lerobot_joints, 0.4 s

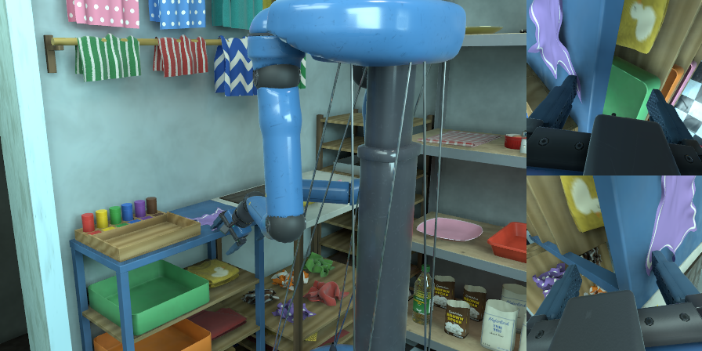R joints -34 -14 106 -26 -57 -48, 451 -69 708, 68 0 -74, 74 0 68, 94. L joints -32 -18 107 -29 -53 -47, 440 87 706, 71 0 -71, -71 -1 -71, 94. Torso joints 598. Base. Camera -752 1151 1323, 66 -71 -24, -73 -68 -1
{"right_j1.pos": -33.6, "right_j2.pos": -14.2, "right_j3.pos": 105.7, "right_j4.pos": -26.4, "right_j5.pos": -57.0, "right_j6.pos": -48.5, "right_grip.pos": 100, "left_j1.pos": -32.5, "left_j2.pos": -17.9, "left_j3.pos": 107.1, "left_j4.pos": -28.6, "left_j5.pos": -52.9, "left_j6.pos": -47.2, "left_grip.pos": 100, "t1.pos": 598.2, "forward.pos": 0.0, "left.pos": 0.0, "turn_left.pos": 0.0}

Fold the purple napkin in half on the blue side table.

{"right_j1.pos": -39.8, "right_j2.pos": -18.6, "right_j3.pos": 101.0, "right_j4.pos": -46.5, "right_j5.pos": -46.1, "right_j6.pos": -27.7, "right_grip.pos": 100, "left_j1.pos": -36.4, "left_j2.pos": -20.9, "left_j3.pos": 103.8, "left_j4.pos": -41.4, "left_j5.pos": -45.1, "left_j6.pos": -33.3, "left_grip.pos": 100, "t1.pos": 597.8, "forward.pos": 0.0, "left.pos": 0.0, "turn_left.pos": 0.0}
